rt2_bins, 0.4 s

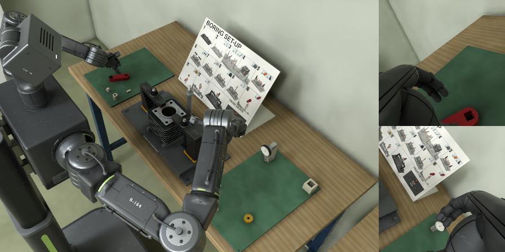R 467 -303 261, 1 0 -100, 94 34 1, 44, tips 12 11 104, 20 68 106, 5 68 105, -8 33 55, -18 33 50. L 465 392 59, 35 -17 -92, -41 -91 1, 39, tips 13 -13 104, 20 -65 105, 5 -65 105, -8 -34 55, -18 -32 50. Base. Camera -70 -803 1162, 40 51 -76, 79 -61 0

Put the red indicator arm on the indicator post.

0 133 128 126 128 128 128 115 128 128 128 128 128 128 128 128 128 128 128 128 128 128 128 132 128 126 128 129 128 132 128 128 128 128 128 128 128 128 128 128 128 128 128 128 128 176 126 128
